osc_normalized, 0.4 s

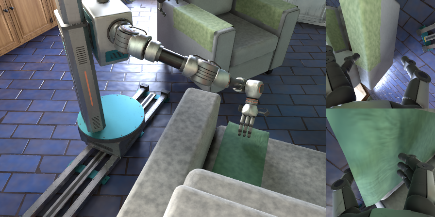R 541 -638 442, -40 -44 -81, -64 -49 59, 98, tips 0 -67 145, 23 49 147, 0 49 147, -23 49 147. L 578 301 753, 57 2 -82, -82 -1 -57, 100, tips 0 60 145, 23 -102 129, 0 -58 147, -23 -102 129. Base. Camera -278 -1344 1476, 33 67 -66, 90 -44 0

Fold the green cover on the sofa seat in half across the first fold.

[0.028, 0.025, 0.022, 0.000, 0.000, 0.000, -0.43, 0.000, 0.000, 0.000, 0.000, -0.035, 0.000, 0.000, -0.037, 0.000, 0.000, -0.037, 0.000, 0.000, 0.000, 0.000, 0.000, 0.000, 0.000, -0.59, 0.000, 0.000, 0.000, 0.000, 0.000, 0.000, 0.000, 0.000, 0.000, 0.000, 0.000, 0.000, 0.000, 0.000, 0.000]
